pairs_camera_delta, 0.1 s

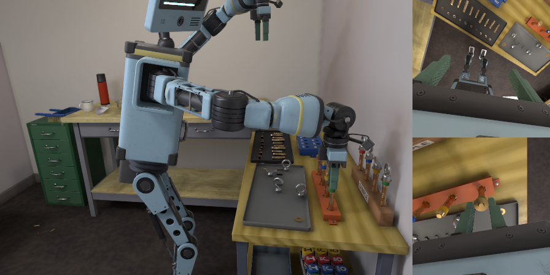R 383 137 928, 6 95 31, -24 32 -92, 27. L 239 -431 1324, 7 95 32, 10 31 -95, 110. Base. Camera 558, -6 -95 -31

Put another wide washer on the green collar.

R: position x=+0 y=+3 z=+1 grip=-4 | L: position x=+0 y=+0 z=+0 | base forward=+0 left=+0 turn_left=+0.0
